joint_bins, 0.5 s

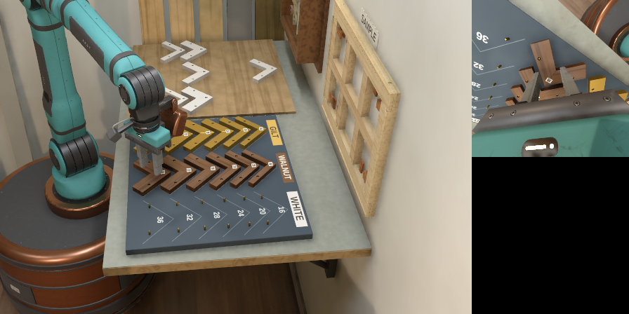R joints 66 -3 104 0 79 -104, 295 -514 66, 0 0 -100, -62 78 0, 39. Camera 254 -1600 946, 18 76 -62, 97 -23 0

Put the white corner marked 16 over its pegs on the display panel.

96 103 149 128 132 160 55
